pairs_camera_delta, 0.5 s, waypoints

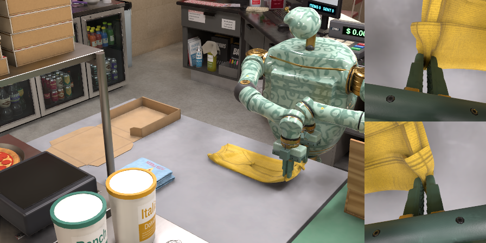R 386 192 1650, 2 91 40, 76 25 -60, 6. L 470 145 1745, 4 91 41, -77 -24 60, 8. Base. Camera 1810, -1 -90 -43

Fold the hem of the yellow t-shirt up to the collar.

R: position x=-23 y=-52 z=-4 rotation rx=-1.9 ry=+1.2 rz=-2.5 | L: position x=-23 y=-52 z=-4 rotation rx=-1.8 ry=+1.2 rz=-2.4 grip=-1
